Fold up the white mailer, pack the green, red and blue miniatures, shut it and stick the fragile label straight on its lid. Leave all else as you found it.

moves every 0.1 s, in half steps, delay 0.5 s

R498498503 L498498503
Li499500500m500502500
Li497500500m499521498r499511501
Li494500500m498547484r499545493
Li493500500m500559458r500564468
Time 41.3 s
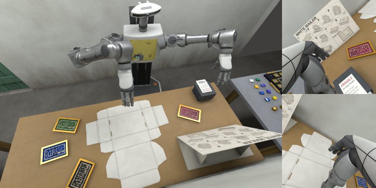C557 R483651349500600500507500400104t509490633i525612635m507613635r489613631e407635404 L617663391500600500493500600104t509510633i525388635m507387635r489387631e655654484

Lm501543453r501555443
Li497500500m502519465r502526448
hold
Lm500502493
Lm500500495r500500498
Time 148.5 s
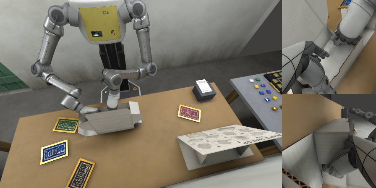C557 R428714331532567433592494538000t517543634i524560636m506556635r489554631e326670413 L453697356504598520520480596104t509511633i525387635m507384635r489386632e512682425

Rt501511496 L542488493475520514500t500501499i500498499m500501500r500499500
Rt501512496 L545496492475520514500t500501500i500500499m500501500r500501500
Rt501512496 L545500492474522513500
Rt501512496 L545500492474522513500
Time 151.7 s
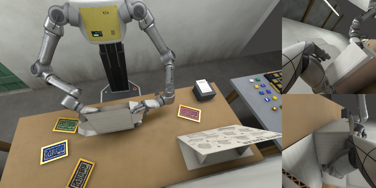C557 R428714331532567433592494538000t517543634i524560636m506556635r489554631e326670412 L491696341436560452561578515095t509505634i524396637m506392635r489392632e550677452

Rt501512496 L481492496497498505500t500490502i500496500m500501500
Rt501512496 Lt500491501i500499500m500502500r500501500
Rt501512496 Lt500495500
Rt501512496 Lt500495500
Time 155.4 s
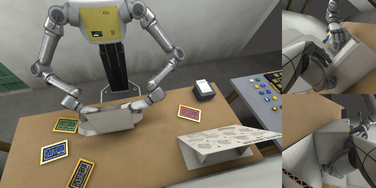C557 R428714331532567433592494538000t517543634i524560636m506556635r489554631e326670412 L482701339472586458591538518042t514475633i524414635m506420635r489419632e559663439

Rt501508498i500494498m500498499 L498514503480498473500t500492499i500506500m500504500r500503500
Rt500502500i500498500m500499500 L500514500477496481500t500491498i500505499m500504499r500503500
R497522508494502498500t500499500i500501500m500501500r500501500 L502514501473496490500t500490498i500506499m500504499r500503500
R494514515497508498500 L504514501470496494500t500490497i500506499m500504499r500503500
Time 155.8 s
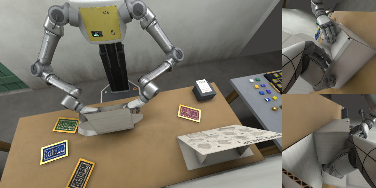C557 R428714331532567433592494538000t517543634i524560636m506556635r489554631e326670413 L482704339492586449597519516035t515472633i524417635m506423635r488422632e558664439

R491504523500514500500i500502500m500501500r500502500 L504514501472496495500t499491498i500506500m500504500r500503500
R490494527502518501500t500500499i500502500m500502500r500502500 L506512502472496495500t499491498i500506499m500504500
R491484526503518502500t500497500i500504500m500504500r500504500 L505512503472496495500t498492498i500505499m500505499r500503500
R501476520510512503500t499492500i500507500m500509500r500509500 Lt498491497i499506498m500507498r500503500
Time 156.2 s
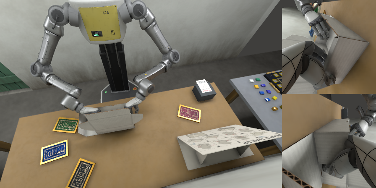C557 R428714331532567433592494538000t517543634i524560636m506557635r489554631e326670413 L483706339507576436598505517024t516466633i524423635m506428634r488426631e554671444

R514474515519504504500t498489500i501509499m500511500 L503506502494498498500t498490497m500507498r500503500
R518480506525502506500t498488500i501510499m500512500r500511500 Lt498489497i499505499m500507498r500502500
R515486503528500505500t498489500i501510499m500512500r500514500 L503504500t498488496i500505499m500507498r500502500
R498480499527500504500t498489500i500511500m500512500 L502504501t498488495i500505499m500508497
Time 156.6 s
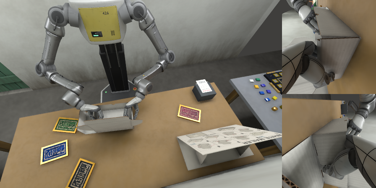C557 R426713336524570433596494528003t517541634i524562636m506559635r489556631e327676420 L484708338511561422598505518013t517459631i524429634m506431634r488429631e548679454

R483470496527500504500t498489500i500511500m500512500r500512501 Lt498487495i500506499m500510497r500505498
R481458489527500504500r500511501 L500504503t497486495i499506499
R486452485525500506500t499496500 Lt497485494i499507498m500510496r500505498
R494468491 Lt497483493i499507498m499511496r500503499
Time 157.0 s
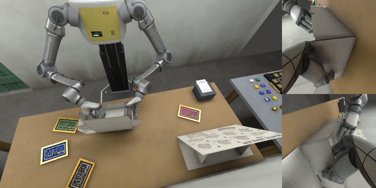C557 R428709338519580444597493523026t515529634i525572635m506571635r489567631e330676418 L484708338513557419598505519009t518457631i524432633m506433634r489432632e545682458

R498488496504500501500 Lt497482493i500508498
Lt497482492m499511495r500504499
Lt497480492i499509497m500512495
R500500503 Lt497479491i499510497m500513494
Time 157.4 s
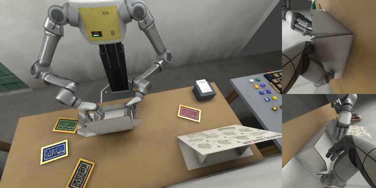C557 R425702337516591461597492521050t513517634i525584635m506584635r489583632e329668408 L484708338513557419598505519006t518456631i524434634m507434635r488434631e545682458

Lt497478490r500505498
R502502501 Lt496478490m499514494
Lt496478490
Lt496478490
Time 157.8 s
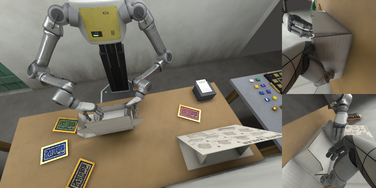C557 R425699337515592465597492521052t513517634i525584635m506585635r489585632e329664403 L484708338513557419598505519004t518456631i525435634m506435635r488434631e545682458

Lt496478490
L502506501t495478490m499514493
Lt495478490
L502508501t495478490r501504499
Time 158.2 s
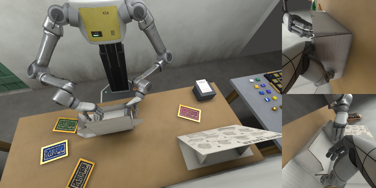C557 R425700337515592465597492521052t513517634i525584635m506585635r489585632e329664403 L484708338513557419598505519003t518455631i525436634m507435635r488434631e545682458

L502514501t495478490
L502520501t494478490
L502524501t494478490m500514493r500505498
L503530502t502475488i498511495m500510496r500504499
L503536502t502475488
L503538502t502475488
Lt502475488
Lt502475488r500504499
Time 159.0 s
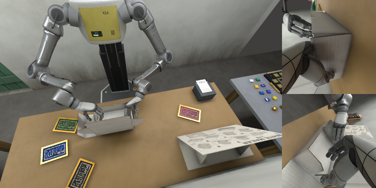C557 R425700337515592465597492521052t513517634i525584635m506585635r489585632e329664403 L484708338513556418598505519003t518456632i525436634m506436635r489435631e545682458

Lt502475488
Lt502475488
L503536502497500498500t503474488r500505498
L503536502490500497500t503474488
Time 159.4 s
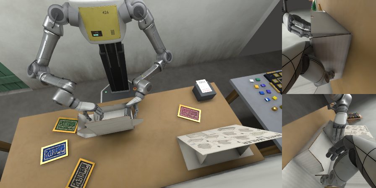C557 R425700337515592464597492521052t513517634i525584635m506585635r489585632e329664403 L484709338513556418598506519003t518456632i524437633m506436635r489435631e545682458

R500500500 L503536502483500496500t503474488
L505536503480500493500t503474488
L505538503474500491500t503474488
L505538503467500491500t503474488r500505498
L507536505469502492500t503474488
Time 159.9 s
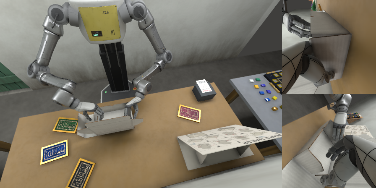C557 R425700337515592465597492521052t513517634i525584635m506585635r489585632e329664403 L484709338513555417598506519003t518456632i524437633m506436635r489435631e544683458

L508538503470502494500t502475488r500505498
Lt502475488
Lt502475488
Lt502475488
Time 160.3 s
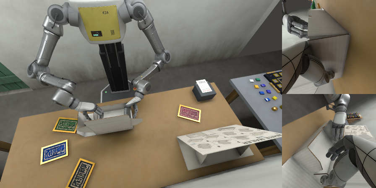C557 R425700337515592465597492521052t513517634i525584635m506585635r489585632e329664403 L484708338514551415598505519004t518456632i524436633m506435636r489434631e542685460

Lt502475488
R503494500 L512536501477498494500t502475488
R503474500 L509528501485498494500t502475488
R501456498501500498500 L506516499492500497500t502475488
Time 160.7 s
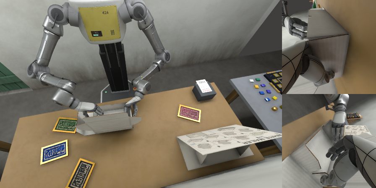C557 R425700337515592465597492521052t513517634i525584635m506585635r489585632e329664403 L483708339512549414598506518004t518456632i524436633m506435636r489434632e542685461

R495450497506500492500 L501504496494500501500t502475488
R486456495509502484500e486490502 L502496497498500503500t502475488
R469472488512504476500 L515494503498500503500t502475488
R457490484514504473500 L534496512t502475488r500504499
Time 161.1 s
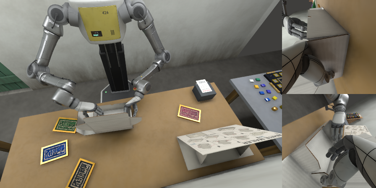C557 R425699337515592465597492521052t513517634i525584635m506585635r489585632e329664403 L483709339513550415598506518004t518456632i524436633m506435636r489434632e542685461

R454500482514504473500 L549498518t502476488i498513495m500511495r500503499
R454506482514504473500 L555498519t501483493i499510497m500508497r500502499
R460506484513504475500 L548500515t500495498i500503499m500502499r500501500
R468506487511504481500 L535500510t500501500i501500500m499500500r500499500
